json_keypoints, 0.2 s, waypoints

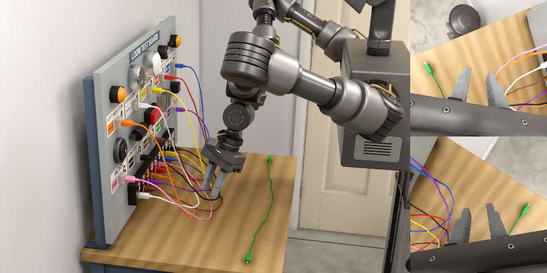R 451 -243 170, 32 -22 -92, -72 -69 -8, 27. L 467 285 179, 32 19 -93, 78 -61 14, 27. Base. Camera 254 1610 890, 16 -91 -39, -99 -17 0
{"right": {"points": [412.6, -217.6, 280.8, 467.6, -227.1, 172.1, 434.1, -259.6, 168.1]}, "left": {"points": [428.6, 262.5, 290.4, 484.7, 270.7, 182.1, 448.3, 299.4, 175.5]}, "base": [0.0, 0.0, 0.000]}

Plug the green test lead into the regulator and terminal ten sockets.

{"right": {"points": [393.8, -210.0, 236.0, 444.7, -245.5, 130.7, 403.2, -267.1, 128.3]}, "left": {"points": [411.0, 243.8, 241.7, 460.6, 279.7, 135.9, 417.8, 298.3, 132.5]}, "base": [0.1, 0.0, 0.000]}
